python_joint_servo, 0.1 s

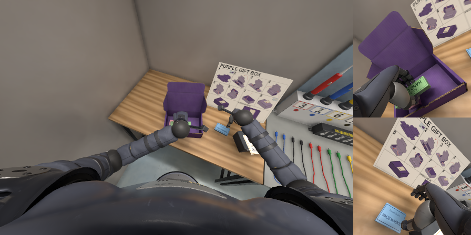R joints 10 36 -27 108 5 -79 61, 501 -291 94, 0 0 -100, 88 -47 0, 71, tips 15 3 125, 21 89 125, 4 91 125, -12 90 122, -28 92 108. L joints 19 12 -60 109 -15 -88 61, 445 -4 115, 10 1 -99, -99 -3 -10, 27, tips 16 -24 125, 21 -67 125, 4 -67 125, -13 -66 122, -27 -64 109. Torso joints 827. Base. Head 5 59. Camera 118 6 723, 52 4 -86, 9 -100 0
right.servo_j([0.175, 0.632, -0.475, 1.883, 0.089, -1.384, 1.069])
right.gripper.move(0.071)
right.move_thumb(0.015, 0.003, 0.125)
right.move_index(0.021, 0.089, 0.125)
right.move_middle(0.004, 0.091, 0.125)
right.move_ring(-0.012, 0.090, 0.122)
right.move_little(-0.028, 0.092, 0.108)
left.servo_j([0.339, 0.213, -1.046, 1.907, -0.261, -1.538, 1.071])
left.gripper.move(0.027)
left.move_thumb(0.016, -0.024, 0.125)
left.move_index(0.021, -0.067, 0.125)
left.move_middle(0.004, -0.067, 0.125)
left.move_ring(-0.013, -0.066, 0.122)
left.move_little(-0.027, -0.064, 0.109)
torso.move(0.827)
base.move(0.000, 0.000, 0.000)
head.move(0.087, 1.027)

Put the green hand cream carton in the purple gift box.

right.servo_j([0.173, 0.635, -0.475, 1.881, 0.085, -1.377, 1.068])
right.gripper.move(0.070)
right.move_thumb(0.015, 0.004, 0.124)
right.move_index(0.021, 0.090, 0.125)
right.move_middle(0.004, 0.090, 0.125)
right.move_ring(-0.013, 0.090, 0.122)
right.move_little(-0.028, 0.092, 0.109)
left.servo_j([0.416, 0.087, -1.032, 1.714, -0.186, -1.520, 1.059])
left.gripper.move(0.012)
left.move_thumb(0.015, -0.036, 0.122)
left.move_index(0.021, -0.060, 0.123)
left.move_middle(0.004, -0.064, 0.124)
left.move_ring(-0.013, -0.064, 0.121)
left.move_little(-0.028, -0.065, 0.109)
